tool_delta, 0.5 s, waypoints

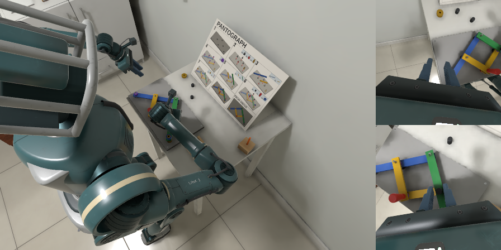R -101 865 552, 11 86 50, 98 -2 -18, 24. L -252 812 765, 49 87 9, 18 0 -98, 30. Base. Camera 928, -3 87 50, 100 4 0

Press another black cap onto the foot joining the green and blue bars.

R482552454497500505500 L565515557493500512500 B500500500
